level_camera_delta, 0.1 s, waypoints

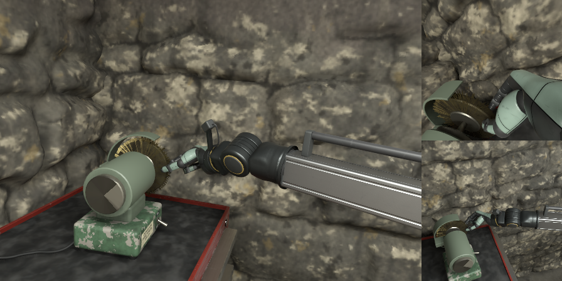R -90 241 771, -88 46 15, 16 0 99, 9, tips 15 29 124, 15 61 126, 7 45 63, -10 43 55. Camera 1344, 2 21 98, 100 -7 0

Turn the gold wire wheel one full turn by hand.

R493533501501500511491t501514496i502486496m500500500r500500500
